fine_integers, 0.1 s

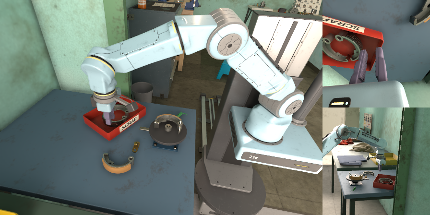R 288 -595 867, 1 -1 -100, 100 4 1, 18. Camera 703 -364 1273, -79 -11 -61, -18 98 6
28756,-59542,86692,21742,22564,-11,1832

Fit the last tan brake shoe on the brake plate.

33368,-57263,86750,21556,22740,-10,1832
